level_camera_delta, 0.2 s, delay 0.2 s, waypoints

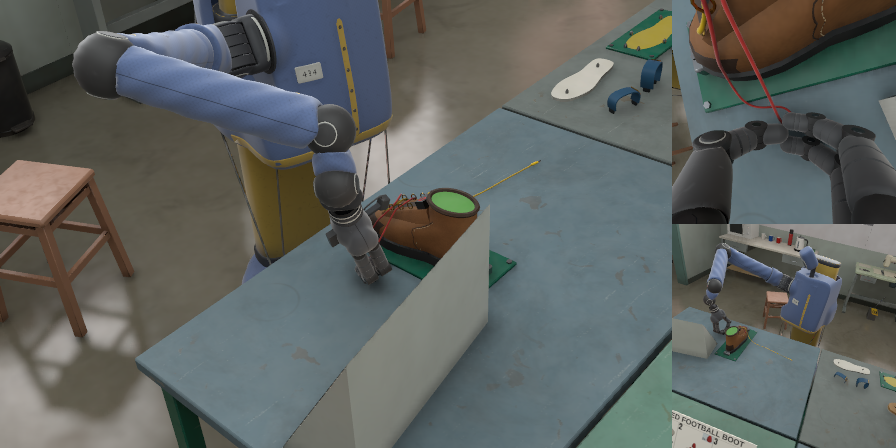R -40 1092 1343, 13 94 32, 49 22 -85, 0, tips 0 -7 157, 15 7 161, -15 6 159. Base. Camera 1911, -5 59 80, 100 9 0

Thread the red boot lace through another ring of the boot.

R491500496499501499500t500501499i500497498m500499499 B500500500
